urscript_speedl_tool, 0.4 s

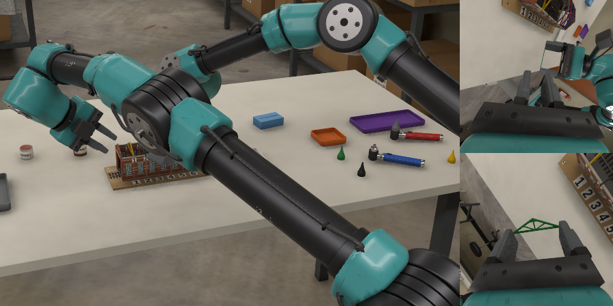R -140 677 1334, -42 84 -35, 14 44 88, 75. L -253 611 1280, 64 67 38, 54 -74 39, 22. Camera 784, 1 45 90, 100 -1 0

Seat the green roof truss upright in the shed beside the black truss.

speedl(in_tool([0.015, -0.025, -0.027, 0.16, 0.31, -1.03]), a=5) # right
rq_move(63) # right
speedl(in_tool([-0.004, 0.080, 0.182, 0.00, 0.00, 0.00]), a=5) # left
rq_move(196) # left
